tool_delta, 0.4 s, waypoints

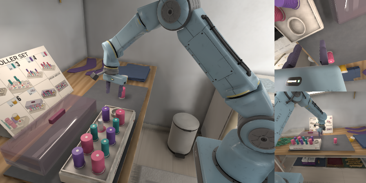R -106 381 655, -8 99 -15, -90 0 44, 55. Base. Camera 523, 4 50 87, 100 -7 0

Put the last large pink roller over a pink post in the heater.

R341547502503481470500 B500500500
